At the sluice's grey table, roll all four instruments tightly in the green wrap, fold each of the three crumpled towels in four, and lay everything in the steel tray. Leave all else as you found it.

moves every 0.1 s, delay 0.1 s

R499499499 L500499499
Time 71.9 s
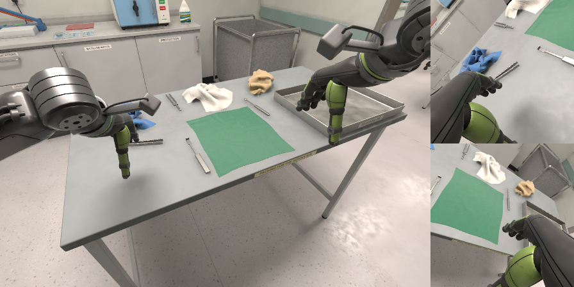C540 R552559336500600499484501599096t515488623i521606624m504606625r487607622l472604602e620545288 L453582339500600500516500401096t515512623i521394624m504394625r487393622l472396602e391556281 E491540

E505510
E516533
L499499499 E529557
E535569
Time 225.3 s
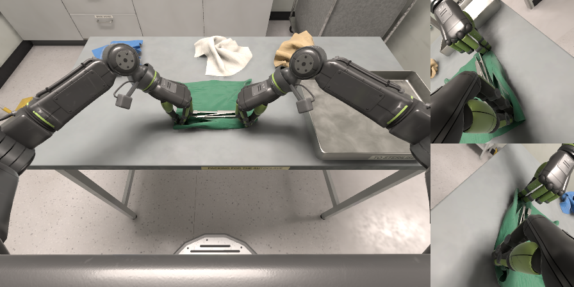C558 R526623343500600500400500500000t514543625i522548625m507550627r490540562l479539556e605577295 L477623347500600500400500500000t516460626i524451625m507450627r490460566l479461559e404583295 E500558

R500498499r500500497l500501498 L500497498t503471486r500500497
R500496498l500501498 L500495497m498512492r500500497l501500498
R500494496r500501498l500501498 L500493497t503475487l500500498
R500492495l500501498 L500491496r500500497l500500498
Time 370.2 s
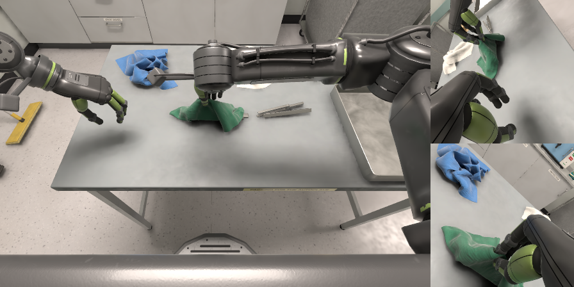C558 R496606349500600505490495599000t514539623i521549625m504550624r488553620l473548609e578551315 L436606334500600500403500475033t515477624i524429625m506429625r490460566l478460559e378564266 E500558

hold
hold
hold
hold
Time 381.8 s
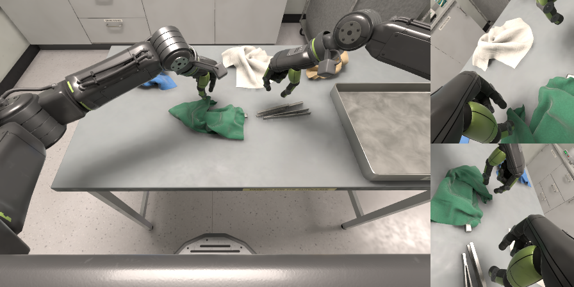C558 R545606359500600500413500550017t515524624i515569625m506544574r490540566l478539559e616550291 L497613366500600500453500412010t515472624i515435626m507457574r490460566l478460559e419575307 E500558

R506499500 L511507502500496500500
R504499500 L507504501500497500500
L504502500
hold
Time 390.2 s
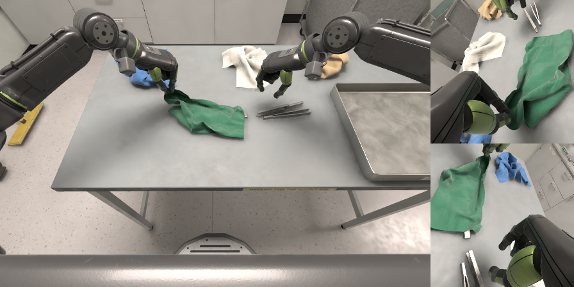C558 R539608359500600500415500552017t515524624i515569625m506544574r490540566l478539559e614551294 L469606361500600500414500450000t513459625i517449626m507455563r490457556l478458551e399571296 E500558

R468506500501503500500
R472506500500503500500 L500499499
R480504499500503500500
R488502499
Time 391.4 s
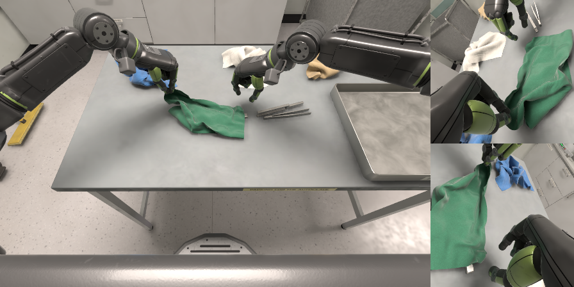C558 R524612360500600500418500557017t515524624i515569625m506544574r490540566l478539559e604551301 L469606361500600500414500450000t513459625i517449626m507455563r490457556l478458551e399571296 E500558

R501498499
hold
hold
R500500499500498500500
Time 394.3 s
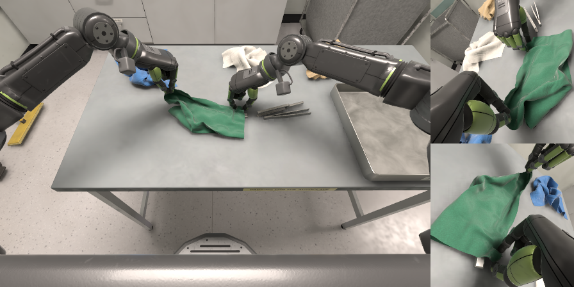C558 R521624359500600500401500517006t515532624i515563625m506544574r490540566l478539559e598562305 L469606361500600500414500450000t513459625i517449626m507455563r490457556l478458551e399571296 E500558

Rt500504500i501496500
Rt499504500i500496500
Rt500504500i500496500
Rt500504500i500495500
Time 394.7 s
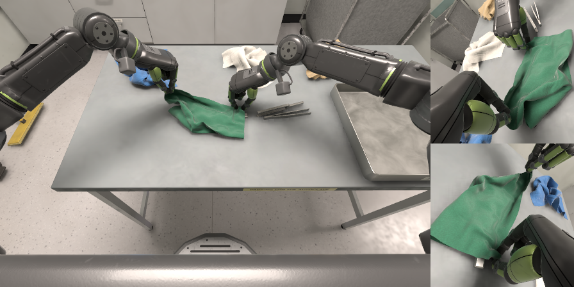C558 R521624359500600500401500517000t515536624i516558625m506544574r490540566l478539559e598562305 L469606361500600500414500450000t513459625i517449626m507455563r490457556l478458551e399571296 E500558

Rt500505500i501495500
Rt500505500i501495500
Rt500505500i501494499
Rt500507499i501493498
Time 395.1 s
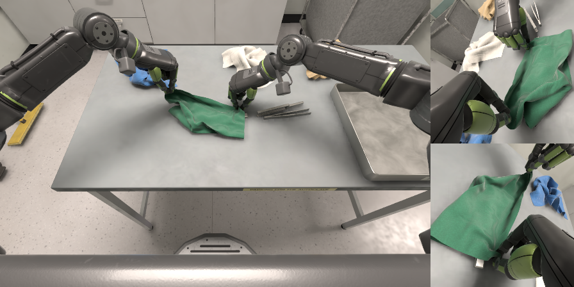C558 R521624359500600500401500517000t515539625i516555626m506544574r490540566l478539559e598562305 L469606361500600500414500450000t513459625i517449626m507455563r490457556l478458551e399571296 E500558

Ri501492498
Rt500509497i501491497
Rt502519492i503479492m500500497r500500497l501500498
Rt504530486i506470485
Rt503531485i505468484m500500497r500500497l501500497
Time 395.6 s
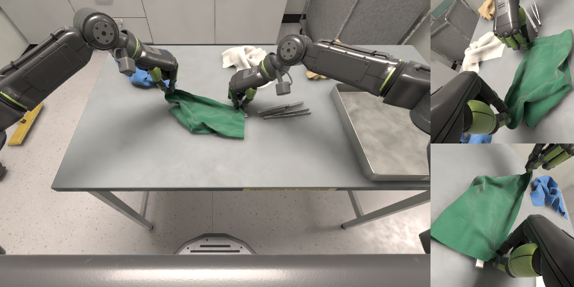C558 R521624359500600500401500517000t515540625i517554626m506544574r490540566l479539559e598562305 L469606361500600500414500450000t513459625i517449626m507455563r490457556l478458551e399571296 E500558

Rm500500497r500500497l501500497
R499499499m500500497r500500497
Rm500500497r500500497l500500498
Rm500500497r500500497l500500498
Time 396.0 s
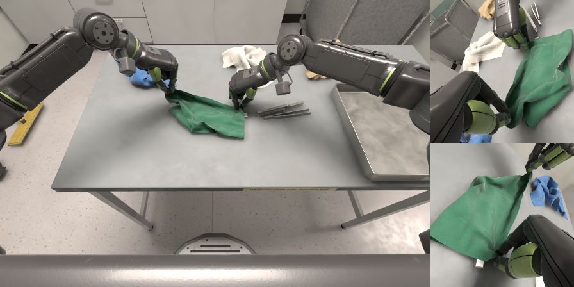C558 R521624359500600500401500517000t514541625i517554626m506544569r490540561l479539555e598562305 L469606361500600500414500450000t513459625i517449626m507455563r490457556l478458551e399571296 E500558

Rm500500497l500500498
Rm500500497r500501497l500501498
R499498499m500500497l500501498
hold
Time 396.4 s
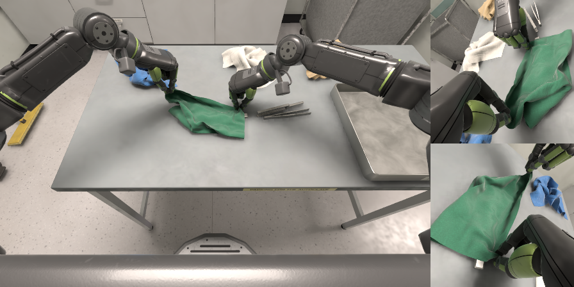C558 R521624359500600500401500517000t514541625i517554626m506544565r491540558l479540553e597562305 L469606361500600500414500450000t513459625i517449626m507455563r490457556l478458551e399571296 E500558

R499499499m500501498r499501499l500501499
hold
Rr499501499l500501499
Rr500502499
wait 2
R501496498 L500498498500501500500
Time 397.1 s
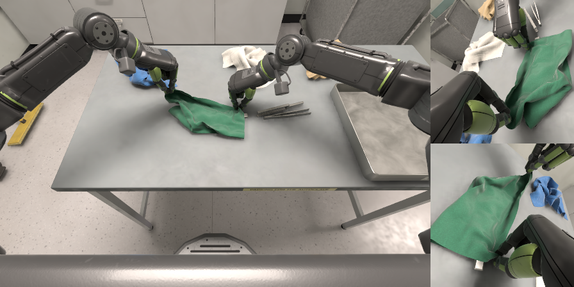C558 R521624359500600500401500517000t514541625i517554626m506545563r490543556l478542551e597562305 L469606361500600500414500450000t513459625i517449626m507455563r490457556l478458551e399571296 E500558

R501493498 L499497497500502500500
R501488498 L497494496500504500500
R501484497 L496493495500506500500
R501481495 L496492494500508500500
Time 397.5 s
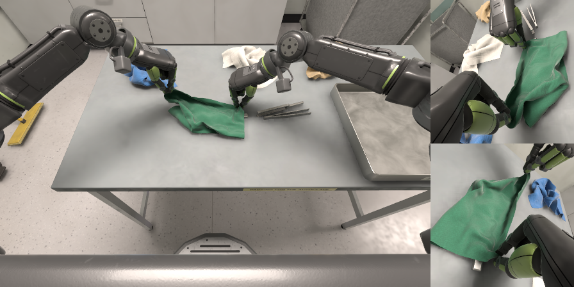C558 R521620359500600500401500517000t514541625i517554626m506545563r490543556l478542551e598560305 L469605360500600500411500454000t513459625i517449626m507455563r490457556l478458551e398571296 E500558

R501479493500499500500e504488499 L496490492500508500500
R501478491e505488498 L495489490500508500500
R501480488500498500500e505489498 L495489488500508501500
R501481486500497500500 L496490487500508500500
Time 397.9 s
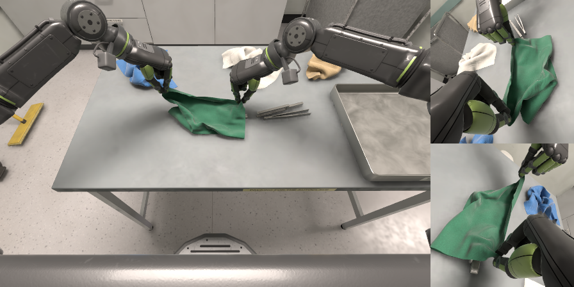C558 R521612356500600500401500516000t514541625i517554626m506545563r490543556l478542551e600556304 L466602357500600500406500465000t513459625i517449626m507455563r490457556l478458551e397570295 E500558

R501482485500497500500 L497489487500507500500
R501481485500497500500 L497489486500507500500
R501482485500497500500 L497489486500507500500
R501484487500498500500 L497490488500506500500
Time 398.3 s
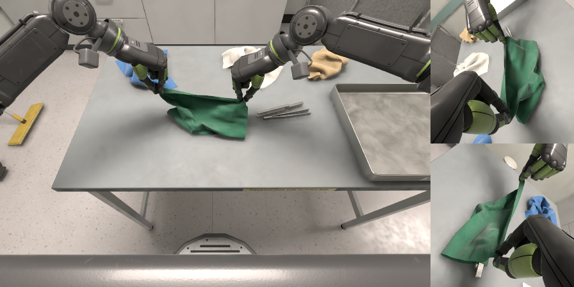C558 R522604350500600500401500511000t514541625i517554626m506545563r490543556l478542551e604552302 L465597352500600500403500475000t513459625i517449626m507455563r490457556l478458551e395568293 E500558

R501486488499498500500 L497491490500505500500
R501490491499498500500 L498494492500504500500
R501494495 L499496495
R501497497
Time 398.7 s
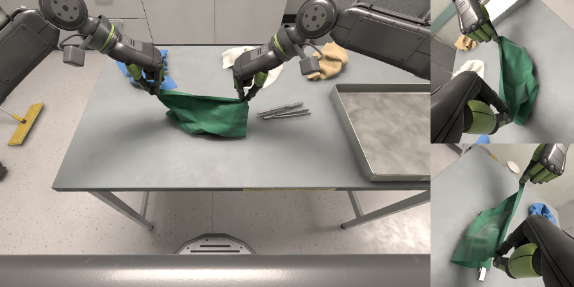C558 R522600346500600500400500508000t514541625i517554626m506545563r490543556l478542551e606550301 L464594348500600500402500482000t513459625i517449626m507455563r490457556l478458551e393567292 E500558

hold
L500499499
R500499499
L500498498
R500497498 L500497497500501500500
R500494496 L500494496
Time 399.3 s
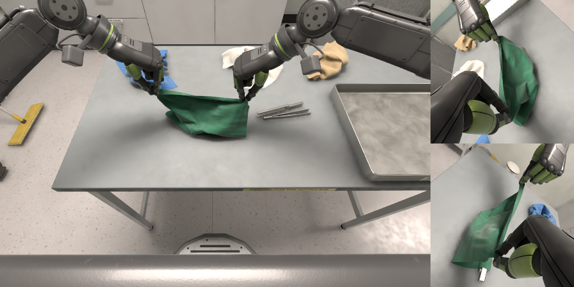C558 R522599345500600500400500508000t514541625i517554626m506545563r490543556l478542551e606550300 L464594348500600500402500482000t513459625i517449626m507455563r490457556l478458551e393567292 E500558

R501489493500499500500 L500489492500502500500
R501485491 L500485489500503501500
R500482488500498500500 L500482486500504501500
R500481486e504488496 L500481484500504500500
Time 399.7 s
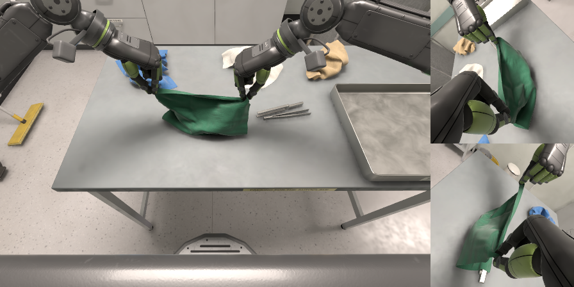C558 R522595343500600500400500508000t514541625i517554626m506545563r490543556l478542551e607548299 L464590345500600500401500485000t513459625i517449626m507455563r490457556l478458551e392566292 E500558

R500484484500499500500 L500485482500504500500e494493496
R500489482500498500500 L500490481500504500500e493494494
R500495479 L500497479500503500500e492497492
R501502478500499500500 L500505477499502500500
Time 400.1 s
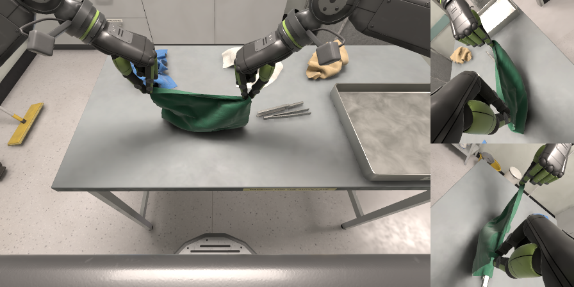C558 R522588337500600500400500505000t514541625i517554626m506545563r490543556l478542551e609544297 L464584338500600501400500491000t513459625i517449626m507455563r490457556l478458551e390563290 E500558

R501505477 L501509476499502500500
R500507477 L500510477500503500500
R500510476500499500500 L500513477
R501512478 L500515478500501500500
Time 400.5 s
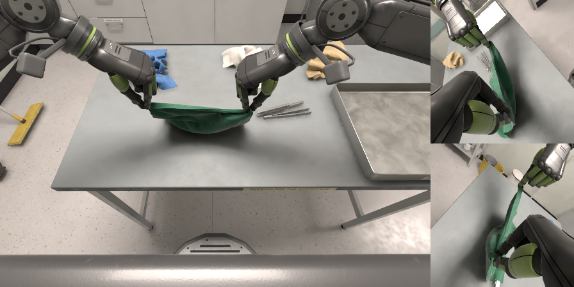C558 R522590327500600500400500504000t514541625i517554626m506545563r490543556l478542551e613544294 L464587328500600500400500494000t513459625i517449626m507455563r490457556l478458551e386563285 E500558

R501513480 L500516479500501500500
R501515481 L500517481
R501517482 L501519482
R501517483 L500520482
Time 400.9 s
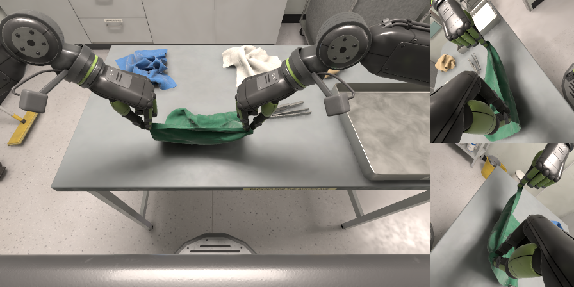C558 R522596318500600500400500503000t514541625i517554626m506545563r490543556l478542551e616547291 L464594319500600500400500496000t513459625i517449626m507455563r490457556l478458551e382566279 E500558

R501517483 L500520483
R500518484e503503497 L500520484
R500519485 L500521484
R501520486 L500522485
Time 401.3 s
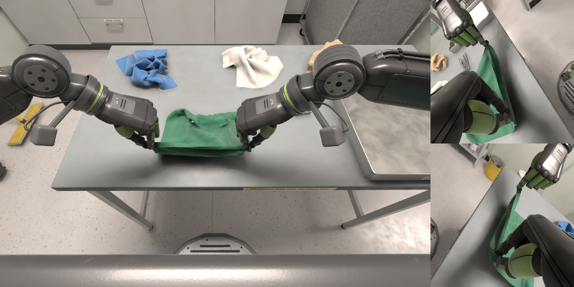C558 R522604311500600500400500503000t514541625i517554626m506545563r490543556l478542551e618549289 L464604312500600500400500496000t513459625i517449626m507455563r490457556l478458551e379568273 E500558

R501521487 L500522487
R501522489 L501522489
R500521490 L501521491
R500518492 L500518492
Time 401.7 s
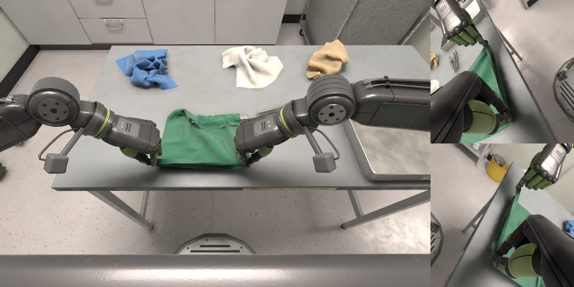C558 R522614306500600500400500503000t514541625i517554626m506545563r490543556l478542551e619553288 L464614307500600500400500496000t513459625i517449626m507455563r490457556l478458551e378570268 E500558

R500513494 L500512494
R501508496 L500507496
R501503497 L500503497
hold
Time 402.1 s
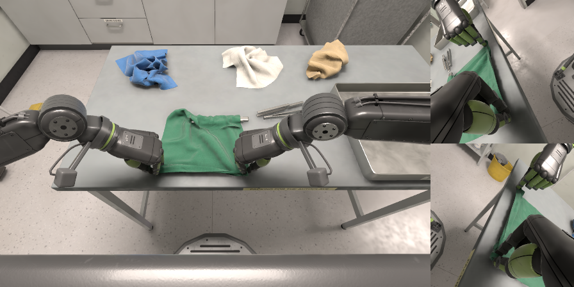C558 R522620304499600500400499503000t514541625i517554626m506545563r490543556l478542551e619557288 L464620305500600500400500496000t513459625i517449626m507455563r490457556l478458551e377571266 E500558

hold
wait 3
L501499500
hold
hold
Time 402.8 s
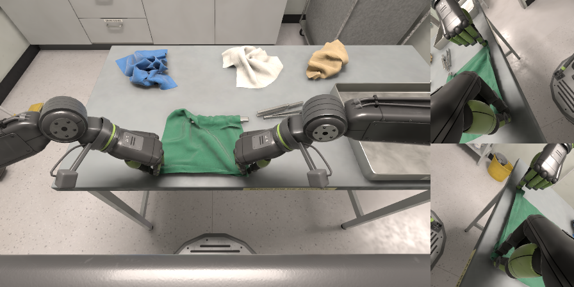C558 R522620304499600500400499503000t514541625i517554626m506545563r490543556l478542551e619557288 L464620305500600500400500496000t513459625i517449626m507455563r490457556l478458551e377572266 E500558

hold
R500501499 L500500498
R500502498 L500502498
R501504497 L500504497
R501505497 L500504497
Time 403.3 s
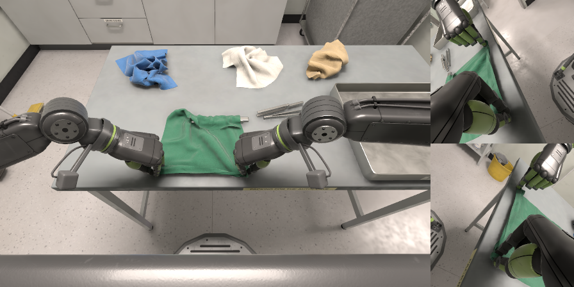C558 R522621303499600500400499503000t514541625i517554626m506545563r490543556l478542551e619557288 L464621304500600500400500496000t513459625i517449626m507455563r490457556l478458551e377572266 E500558

R501504497 L500503497
R501502498 L500503498
R501501498500500499500
hold
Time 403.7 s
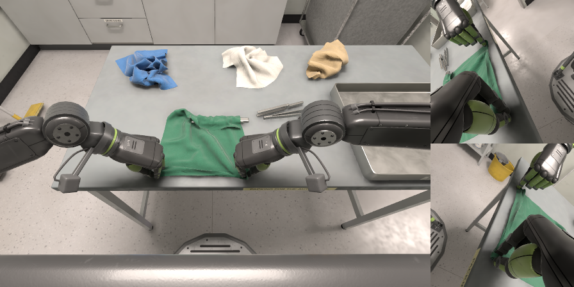C558 R523623303499600500400499503000t514541625i517554626m506545563r490543556l478542551e619558287 L464623304500600500400500496000t513459625i517449626m507455563r490457556l478458551e377572265 E500558

L500499499
hold
Lt505470486
R501499499t504520491i504479490m500499502r500499502l500499501 L499499499t504480491i503519491m500500502r500501502l500501501
R502499499t502501497i500498497m500500506r500499503l501499503 L498499499t503499497i500500498m500501507r500502506l501501503
R503499499t502487500i499513500m500497509r500498508l501498507 L497499499t502513499i498484500m500500508r500503507l501503506
R503499500t502485500i499513499m500499508r500499505l500499505 Lt501515500i497483500m500500506r500501507l501502507
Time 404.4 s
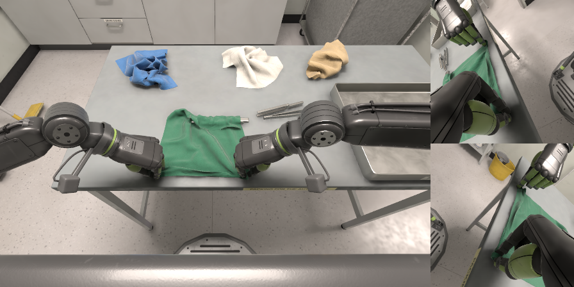C558 R523623302500600500400500503000t513540624i516555626m506544565r490542557l478541552e619558288 L464623303500600500400500496000t514460625i518449625m507456565r490459558l478459552e377572265 E500558

R503499500t501485501i499514500m500500505l500499503 L498499499t501516501i497484500m500500506
R503499499t500494500i499506500m500500502r500500502l500500502 L498499499t500507501i499494500m500501504r500499503l500500503
Rt500499500i500501500m500500502 Lt500501500i500499500m500500502r500500502
Rm500500501r500500502
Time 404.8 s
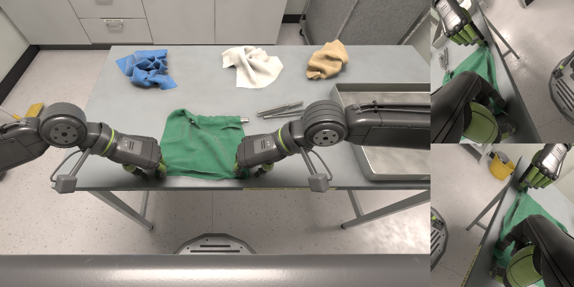C558 R524623303500600500400500503016t515525624i515569625m506543573r490541563l478539557e620558287 L462623303500600500400500496016t515475624i515431625m507456574r490460565l479461559e376571264 E500558

Rr500500502l501500502 Li500502500
hold
Rr500499501 L500498500i500501500
R500497500 L500496500
R501494500 L500494500
R501490500500501500500 L500490500500499500500
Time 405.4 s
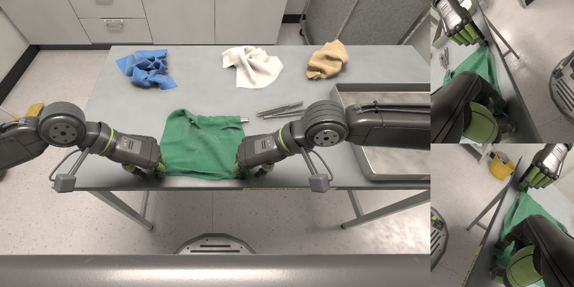C558 R524623303500600500400500503015t515526624i515568625m506543574r490540566l479539560e620558286 L462622304500600500400500496015t515474624i515433625m507456574r490460566l479461559e376571264 E500558

R501486501500502500500 L499487501500498500500
R501484506500503501500 L499485506500496500500
R502484511500504501500 L501484513500495500500
R501487519500505500500 L503486522500494500500
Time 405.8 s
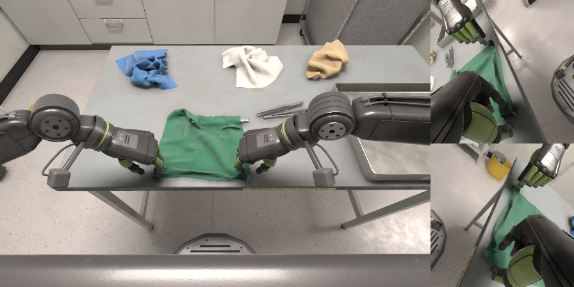C558 R525618304500600500400500506015t515526624i515568625m506543574r490540566l479539560e621556286 L462618305500600500400500493015t515474624i515433625m507456574r490460566l479461559e376570265 E500558

R501490526500506500500e494493507 L504489530500493500500
R500493531500507500500e493493509 L504491537500492500500
R500494534500507500500 L505492540500491500500e512502523
R500494534500507500500 L505492540500490500500
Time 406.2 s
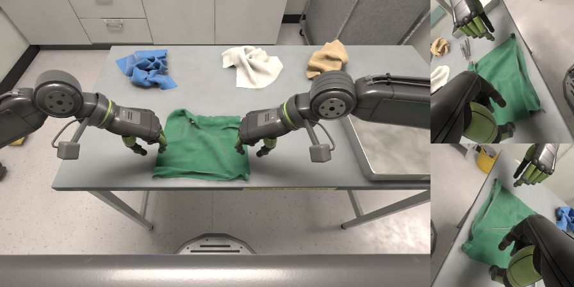C558 R525613315500600500401500515015t515526624i515568625m506543574r490540566l479539560e619553288 L463613318500600500402500482015t515474624i515433625m507456574r490460566l479461559e380571272 E500558

R500494534501507500500 L505492540501490500500
R500494534501507500500 L505492539501491500500
R500494533500507500500 L505492538501491500500
R500495530500506500500 L505493535501492500500
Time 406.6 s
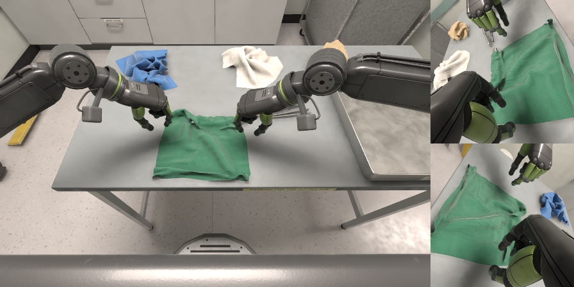C558 R525612330500600500403500525015t515526624i515568625m506543574r490540566l479539560e615552292 L465610336500600500405500468015t515474624i515433625m507456574r490460566l479461559e386573282 E500558

R500496525501505500500 L504494530500493500500
R500496518501504500500 L503495521500495500500
R500497510501503500500 L502496512501497500500
R500498504 L501498504
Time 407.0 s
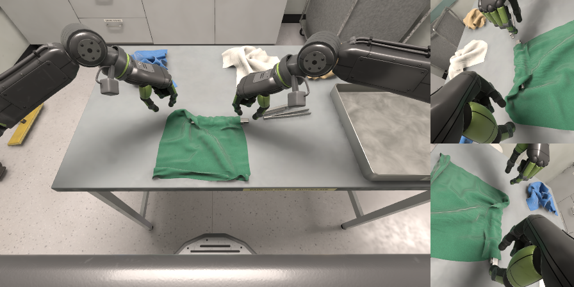C558 R524610342500600500406500533015t515526624i515568625m506543574r490540566l479539560e611553296 L467608349500600499409500459015t515474624i515433625m507456574r490460566l479461559e392573289 E500558

L500499500
hold
hold
R499500499500498500500 L503500500500499500500
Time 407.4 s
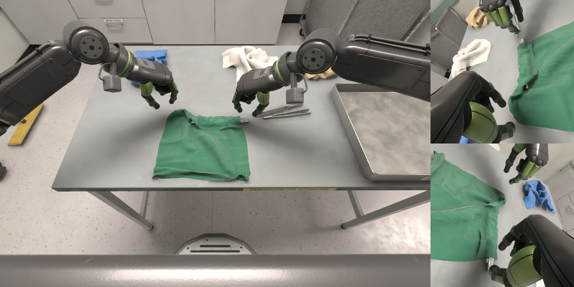C558 R524610343500600500406500534015t515526624i515568625m506543574r490540566l479539560e611552296 L467608350500600500409500458015t515474624i515433625m507456574r490460566l479461559e393573290 E500558

R496502498500496500500 L507502501500498500500
R492505498500493500500e493503506 L514505502500496500500
R490507498500490500500e489505509 L518508503500495500500
R488509498500488500500e487508510 L521510504500495500500
